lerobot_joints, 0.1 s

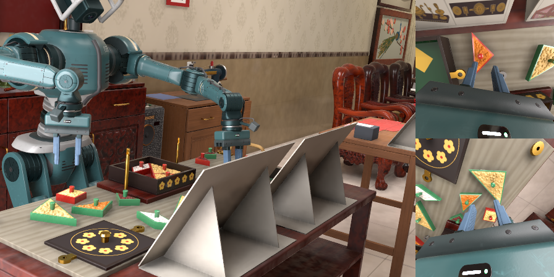R joints 108 72 -111 104 -85 84 -100, 429 -378 1005, 1 1 -100, -75 -66 -1, 40. L joints 82 12 -86 48 80 -74 18, 653 102 944, 21 -8 -98, -32 -95 1, 32. Torso joints 435. Base. Camera 1483 -1350 1406, -53 82 -22, 83 56 9
{"right_j1.pos": 107.9, "right_j2.pos": 71.6, "right_j3.pos": -110.9, "right_j4.pos": 104.1, "right_j5.pos": -85.4, "right_j6.pos": 84.5, "right_j7.pos": -99.8, "right_grip.pos": 36, "left_j1.pos": 82.1, "left_j2.pos": 12.4, "left_j3.pos": -86.2, "left_j4.pos": 47.7, "left_j5.pos": 79.8, "left_j6.pos": -73.9, "left_j7.pos": 17.5, "left_grip.pos": 29, "t1.pos": 434.6, "forward.pos": 0.0, "left.pos": 0.0, "turn_left.pos": 0.0}

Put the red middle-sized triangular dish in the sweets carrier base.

{"right_j1.pos": 107.8, "right_j2.pos": 71.6, "right_j3.pos": -110.9, "right_j4.pos": 104.1, "right_j5.pos": -85.4, "right_j6.pos": 84.4, "right_j7.pos": -99.9, "right_grip.pos": 36, "left_j1.pos": 81.4, "left_j2.pos": 8.0, "left_j3.pos": -86.0, "left_j4.pos": 36.8, "left_j5.pos": 80.8, "left_j6.pos": -71.2, "left_j7.pos": 10.7, "left_grip.pos": 29, "t1.pos": 434.9, "forward.pos": -0.1, "left.pos": 0.0, "turn_left.pos": 0.0}
